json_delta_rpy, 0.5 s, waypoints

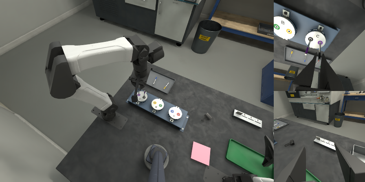R 283 -369 128, 80 53 -27, 58 -81 14, 75. L 220 211 115, 25 6 -97, -20 98 1, 14. Camera -99 36 633, 48 28 -83, 51 -86 0

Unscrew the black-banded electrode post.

{"right": {"position": {"x": -0.1, "y": -0.2, "z": 0.0}}, "left": {"position": {"x": 0.3, "y": 0.2, "z": -0.5}, "rotation": {"roll": -0.6, "pitch": 0.3, "yaw": -59.6}, "grip": 0.18}}
